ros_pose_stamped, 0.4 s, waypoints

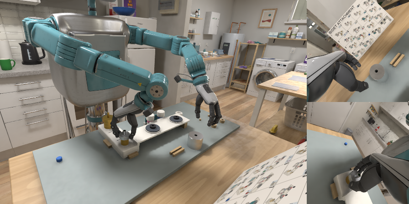R 474 -136 88, -2 -1 -100, -88 -47 3, 34, tips 15 20 125, 24 69 126, 6 70 125. L 640 133 126, 2 0 -100, -97 26 -2, 52, tips 15 -13 125, 24 -80 126, 6 -80 125. Base. Camera 898 -439 436, -63 67 -39, 71 70 5
right_pose: {position: {x: 0.4737, y: -0.1358, z: 0.0880}, orientation: {x: 0.857, y: -0.515, z: -0.007, w: 0.011}}
right_gripper: {position: 0.0343}
right_thumb: {thumb_x: 0.0149, thumb_y: 0.0203, thumb_z: 0.1246}
right_index: {index_x: 0.0242, index_y: 0.0693, index_z: 0.1259}
right_middle: {middle_x: 0.0060, middle_y: 0.0699, middle_z: 0.1251}
left_pose: {position: {x: 0.6397, y: 0.1329, z: 0.1257}, orientation: {x: -0.609, y: 0.793, z: -0.008, w: 0.007}}
left_gripper: {position: 0.0521}
left_thumb: {thumb_x: 0.0154, thumb_y: -0.0133, thumb_z: 0.1248}
left_index: {index_x: 0.0240, index_y: -0.0804, index_z: 0.1257}
left_middle: {middle_x: 0.0060, middle_y: -0.0804, middle_z: 0.1255}
base: {forward: 0.0000, left: 0.0000, turn_left: 0.000}

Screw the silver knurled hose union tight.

right_pose: {position: {x: 0.4739, y: -0.1356, z: 0.0877}, orientation: {x: 0.804, y: -0.595, z: -0.008, w: 0.011}}
right_gripper: {position: 0.0176}
right_thumb: {thumb_x: 0.0159, thumb_y: 0.0373, thumb_z: 0.1216}
right_index: {index_x: 0.0233, index_y: 0.0593, index_z: 0.1238}
right_middle: {middle_x: 0.0060, middle_y: 0.0639, middle_z: 0.1231}
left_pose: {position: {x: 0.6397, y: 0.1329, z: 0.1256}, orientation: {x: -0.609, y: 0.793, z: -0.008, w: 0.007}}
left_gripper: {position: 0.0523}
left_thumb: {thumb_x: 0.0156, thumb_y: -0.0130, thumb_z: 0.1248}
left_index: {index_x: 0.0240, index_y: -0.0806, index_z: 0.1257}
left_middle: {middle_x: 0.0059, middle_y: -0.0805, middle_z: 0.1254}
base: {forward: 0.0000, left: 0.0001, turn_left: 0.000}
